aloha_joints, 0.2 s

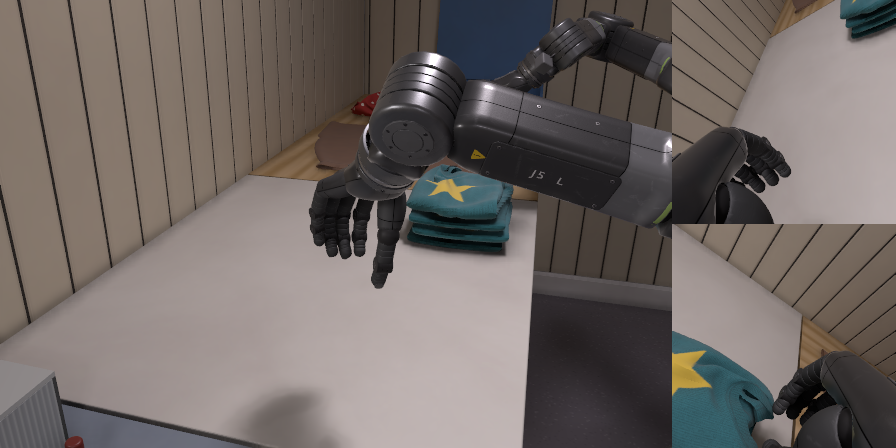R joints 125 71 -104 137 60 -86 86, 438 -283 169, 14 -2 -99, 94 -32 14, 25, tips 15 27 124, 21 65 125, 4 70 125, -12 68 122, -28 70 109. L joints 101 46 -76 54 114 -79 -58, 630 324 183, 8 -3 -100, -43 90 -6, 52, tips 15 -14 124, 21 -80 125, 4 -80 125, -13 -80 122, -28 -83 109. Torso joints 206. Base. Camera 597 944 479, 10 -92 -38, -99 -10 -1
[1.761, 0.806, -1.326, 0.936, 1.995, -1.384, -1.004, 0.54, 0.015, -0.014, 0.124, 0.021, -0.080, 0.125, 0.004, -0.080, 0.125, -0.013, -0.080, 0.122, -0.028, -0.083, 0.109, 2.185, 1.234, -1.824, 2.391, 1.042, -1.498, 1.495, 0.26, 0.015, 0.027, 0.124, 0.021, 0.065, 0.125, 0.004, 0.070, 0.125, -0.012, 0.068, 0.122, -0.028, 0.070, 0.109, 0.206, 0.000, 0.000, 0.000]

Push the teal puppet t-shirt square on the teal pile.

[1.761, 0.806, -1.326, 0.936, 1.994, -1.384, -1.005, 0.54, 0.015, -0.013, 0.124, 0.021, -0.080, 0.125, 0.004, -0.080, 0.125, -0.013, -0.081, 0.122, -0.028, -0.083, 0.109, 2.158, 1.244, -1.842, 2.427, 0.954, -1.513, 1.560, 0.01, 0.016, 0.040, 0.120, 0.021, 0.059, 0.123, 0.004, 0.066, 0.124, -0.012, 0.067, 0.122, -0.028, 0.070, 0.109, 0.206, 0.000, 0.000, 0.000]
